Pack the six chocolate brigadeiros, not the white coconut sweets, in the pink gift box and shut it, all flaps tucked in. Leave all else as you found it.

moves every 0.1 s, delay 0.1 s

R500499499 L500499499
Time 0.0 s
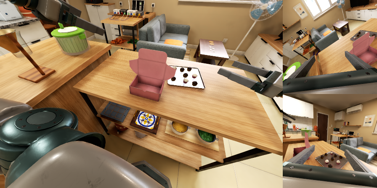C547 R595563349445507583584508554128e641608225 L450528374540550577574532441128e351524290

B495501503
B482503510
B466506519
B455508525
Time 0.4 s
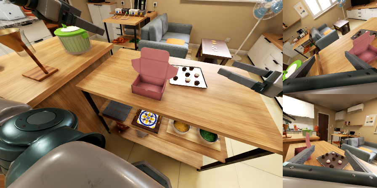C548 R595564348445507583584509554128e641608224 L450528373540550577574532441128e352524292

B451508527
B454507525
B466505519
B483503510
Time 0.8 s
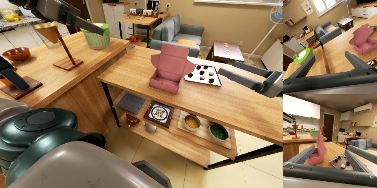C547 R596563349445507584584508554128e642609226 L450527374540549577574532441128e352524291

hold
hold
hold
hold
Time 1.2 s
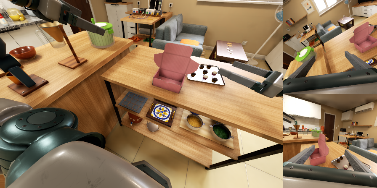C547 R595564349445507583584509554128e640608224 L450528374540550577574532441128e350524290

L497497495
hold
hold
hold
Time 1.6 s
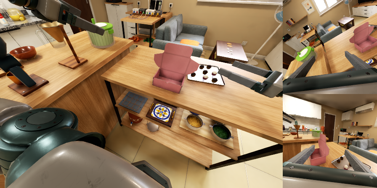C547 R595563349445507583584508554128e641608225 L450528374540550577574532441128e351524290

hold
hold
R502502505498503498460 L506503502499503500460
R505507512496507497460 L512507507497507499460
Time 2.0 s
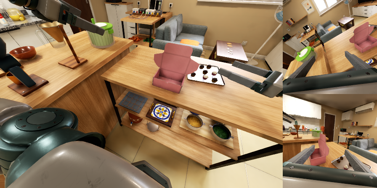C547 R595564350446508584584508553113e641608225 L451528374540550577574532440119e351524290

R508512522493511495460 L521513514494512499460
R510516528490514493462 L526517519492516499460
R512517532488516492500 L530519521491519500460
R513518533487517493500 L531521522491519500470
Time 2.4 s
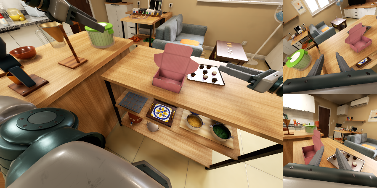C547 R599569359460521589591507540050e642604231 L459533380553556564562526426039e353529303

R514518533487518494500 L532521522491519501500
R514518531487518494500 L532520521492519501500
R513517528488517495500 L529518519493517502500
R512515525489515496500 L525517517493515502500e541563572
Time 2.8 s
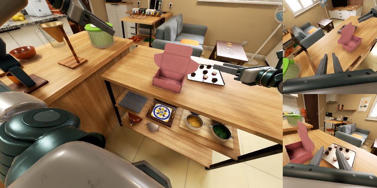C547 R603575370480536591598505519050e639600243 L469540387564562546545519413021e360539323

R499498498501499500500 L498501500500500500500 B500500499
hold
B500500500
L499499500500500501500
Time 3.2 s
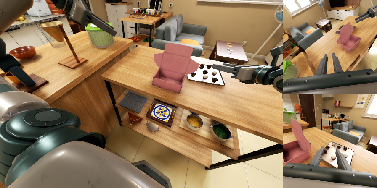C547 R603575369480536591598505520050e639600242 L469540387563562546545519413021e360539322

hold
L500499497500500500500
L502501494
L502502491
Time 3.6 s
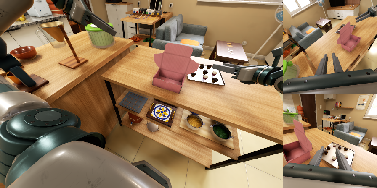C547 R603575369479536591598505520050e639600242 L469540387563562546545519413021e360539322

L501502489
L501501491
hold
hold
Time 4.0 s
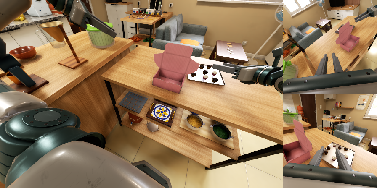C547 R603575369479536591598505520050e640600242 L469541384563562546545519413021e359537319

hold
hold
B500493503
B499479508
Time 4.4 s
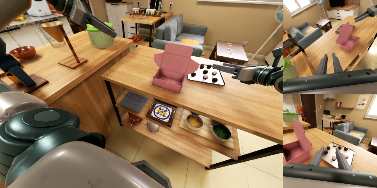C547 R603575369479536591598505520050e640600241 L469541384563562546545519413021e359537319

B499463515
B499452519
B499448520
B499452519
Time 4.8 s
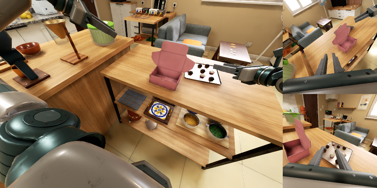C547 R604575369479536591598505520050e640600242 L470541384563562546545519413021e359537320

B499464515
B499480509
hold
hold
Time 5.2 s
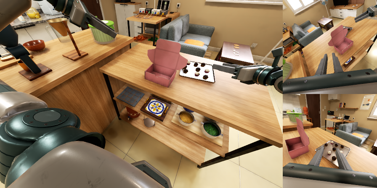C547 R603575369479536591598505520050e639600243 L469541384563562546545519413021e358537320

hold
hold
hold
hold
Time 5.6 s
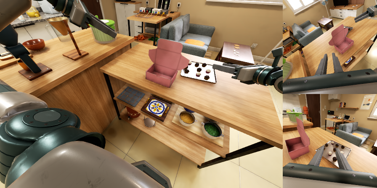C547 R603575369479536591598505520050e640600242 L469541384563562546545519413021e358537319

hold
hold
hold
hold
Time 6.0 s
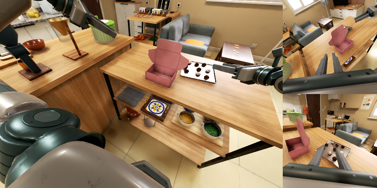C547 R603575369479536591598505520050e640600242 L469541384563562546545519413021e359537319

R501502505498503499500 L504502505499504500500
R502506513495507499500 L508506514497507501500
R502510521493511498500 L512511523495511502500
R502512525491513498500 L514514528495513502500e542558566
R503514528490514498500 L516516531494516503500e550555565
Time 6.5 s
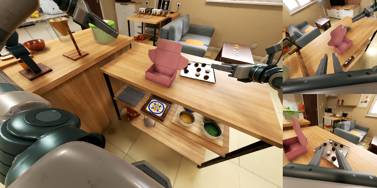C547 R604578374487541590599505512050e636598250 L472543390566565538537516408021e367550335

R503514530488516498500 L518516534494518503500e557544560
R504516532487518498500 L521516536494519505500
R504516535486519499500 L523518539494520506500
R504517535486519500500 L522519540494520506500
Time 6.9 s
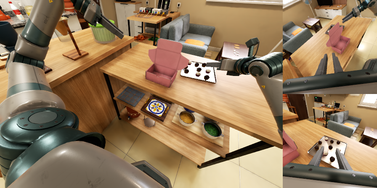C547 R605584387507556583599503489050e628592265 L479550404570570515513509401021e387563353

R503517534486519501500 L521519540495520506500e562498540
R502517533486519501500 L520518540496520507500e558484534
R501516532487518502500e463466544 L519517539497519507500e554473529
R501514528489516502500e467464538 L516514535498516507500e549469523
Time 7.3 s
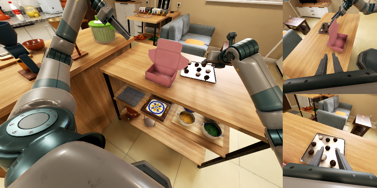C547 R606591399523569569595501468050e616583281 L486557417565575493487502401021e408560365

R502510522491513502500e472469529 L512511527499512506500e539471517
R501506514494509502500e477480521 L507506518500508504500e527477511
R500503506e486490512 L502502510
L500500504
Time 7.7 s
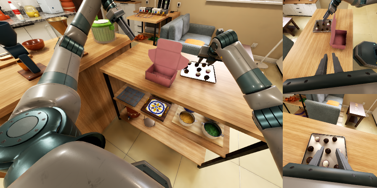C548 R606594405529575559590500456050e608574289 L490560425560578484475499403021e418551369

hold
hold
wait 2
R500498498 L500498497
R500497497
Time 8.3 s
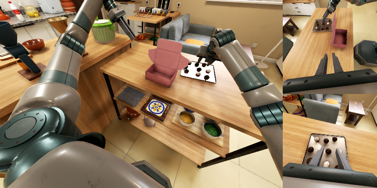C547 R606594405529575559590500456050e608575289 L489561426560579485475500403021e418551370

L500497497
R501498498
hold
hold
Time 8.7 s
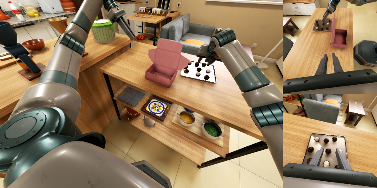C547 R606593405529575559590500456050e609574289 L489560425560579485475500403021e418551370

L501499498
R500500499500500500497
R500508502500500500496e499499500
R500518505e499499501
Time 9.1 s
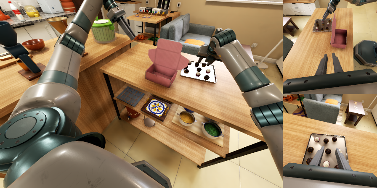C547 R606594405529575559590500456046e609574289 L490560425560579485475500403021e418551370

R501525507500500500497e498501501
R502528507e495507501
R502526506
R502522504
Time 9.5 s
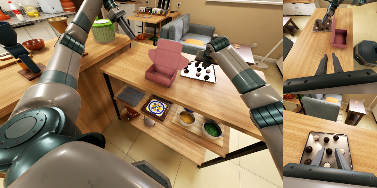C547 R607604408529576559590500456043e608576289 L490561425560579485475500403021e418551369

R501515502
hold
hold
R500499499501500500497
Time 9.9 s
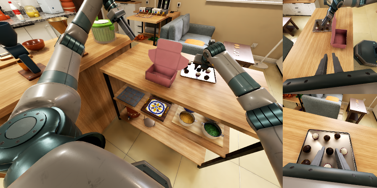C547 R607608409529576559590500456043e607578289 L490561425560579485475500403021e418551369

R500498499501500500496
hold
R501498498500500500497
hold
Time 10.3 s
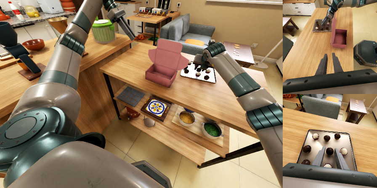C547 R607608409529575559590500456036e608578289 L490561425560579485475500403021e418551369

R501499498500500500497
R500499499
R500499499500500500497
hold
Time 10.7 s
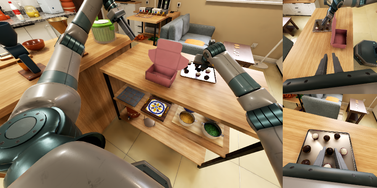C547 R607608409529575559590500456032e608578289 L490561425560579485475500403021e418551369

hold
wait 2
R499488497500500500496
R497476493500500501509
R491464483
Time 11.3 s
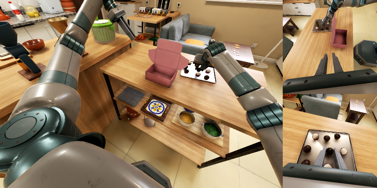C548 R607605409529575559590500456032e608577289 L490561425560579485475500403021e418551369

R484460471 L500498498
R476466459499501502500
R470474451498501502500
R465484447498501502500e517498488
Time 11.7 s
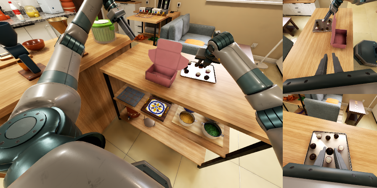C547 R600593397528576559589501455032e613575286 L489561425560579485475500403021e418551370

R461491446498501502500e518490489
R457495448498501502500e515485492
R453497451498501503500e510477497
R447496459499502503500e502470504
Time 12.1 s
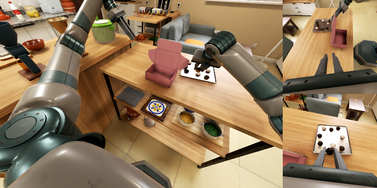C547 R585591380527577558589503454032e619571283 L489560425560579485475500403021e418551370

R443493470e492462512
R440491486500502502500e476465522
R438488501500502502500e465463528 Le502498501
R439489515501503503500e456467531
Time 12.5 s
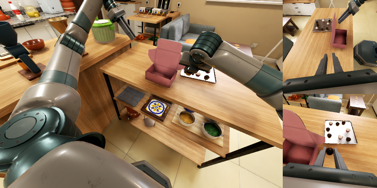C547 R565588374527577557588505452032e613559289 L490561426560579485475500403021e418551370

R441491524502503502500e450475531 Le503499501
R443495531502503502500
R445499534503502502500
R449503536503502502500
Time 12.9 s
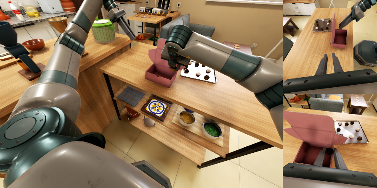C547 R545586385528577557585507449032e595551299 L490560425560579485475500403021e418551369

R454506535503502502500
R464506530
R474504522502501501500
R486502512
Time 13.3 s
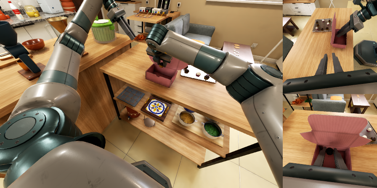C548 R532588396528577558584510447032e579551305 L490560425560579485475500403021e418551369

hold
hold
hold
R500499499
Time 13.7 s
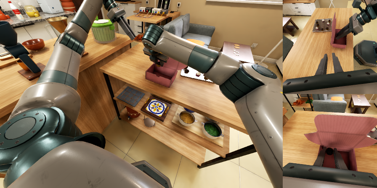C547 R530589397527576559584510447032e577551305 L490560425560579485475500403021e418551369

R500499499
R500504500
R500513503
R500524505
